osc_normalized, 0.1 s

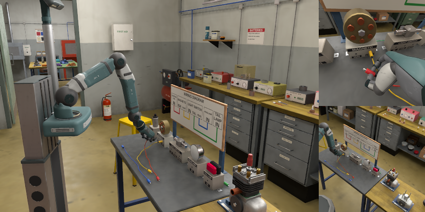R 479 286 832, -13 53 -84, 91 -27 -32, 0, tips 18 35 106, 19 57 108, 6 43 67. Base. Camera 479 -1338 1521, 5 96 -27, 100 -5 0

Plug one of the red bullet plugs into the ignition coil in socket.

[-0.046, 0.175, -0.004, 0.052, 0.138, -0.184, 1.00, 0.002, 0.012, -0.006, 0.004, -0.010, -0.007, 0.000, 0.000, -0.011, 0.000, 0.000, 0.000]
